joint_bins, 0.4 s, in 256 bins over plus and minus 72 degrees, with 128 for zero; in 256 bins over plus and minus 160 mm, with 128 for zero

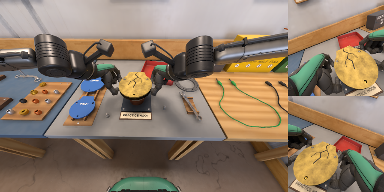R joints 142 45 -121 129 69 -50 102, 479 -29 102, 0 36 -93, 100 -1 0, 20, tips 17 22 106, 17 71 107, 6 43 74, -10 40 66, -21 39 59. L joints 134 63 -114 133 70 -54 85, 479 98 106, 0 -35 -94, -100 1 -1, 20, tips 16 -22 106, 17 -71 107, 6 -44 73, -10 -40 66, -21 -39 59. Torso joints 170. Base. Head 0 34. Camera 184 0 371, 68 0 -73, 0 -100 0

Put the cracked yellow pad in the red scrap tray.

131 128 131 126 136 125 123 53 126 127 129 128 129 128 128 128 128 128 128 128 128 128 128 131 126 132 126 135 124 125 53 128 131 129 127 125 129 128 128 130 128 128 129 128 128 129 128 128 128 128 128 128
